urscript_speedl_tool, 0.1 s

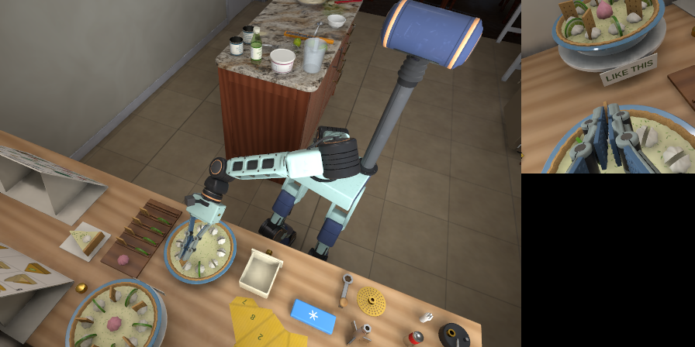R -203 871 378, -40 60 -69, -86 0 50, 3. Base. Camera 979, 2 78 62, 100 -3 0

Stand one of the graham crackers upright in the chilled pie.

speedl(in_tool([-0.008, 0.001, 0.007, 0.00, 0.00, 0.00]), a=5)
rq_move(255)
set_base([0.000, 0.000, 0.00])
